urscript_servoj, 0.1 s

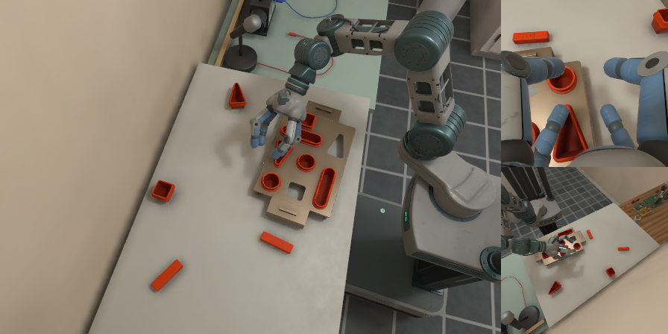R joints 30 -14 26 100 -69 33 92, 610 84 124, 16 77 -61, 60 -57 -56, 69, tips 0 -44 157, 43 0 157, 0 44 157, -44 0 157. Torso joints 542. Base. Camera 522 534 961, 13 -41 -91, -95 -32 1
servoj([0.5259, -0.2407, 0.4473, 1.7461, -1.2019, 0.5679, 1.6058])
rq_move(146)
set_thumb([0.000, -0.044, 0.157])
set_index([0.043, 0.000, 0.157])
set_middle([0.000, 0.044, 0.157])
set_ring([-0.044, 0.000, 0.157])
set_torso([0.542])
set_base([0.000, 0.000, 0.0000])

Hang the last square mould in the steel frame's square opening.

servoj([0.4597, -0.2464, 0.3721, 1.8247, -1.0335, 0.4251, 1.6714])
set_base([0.000, 0.000, -0.0001])
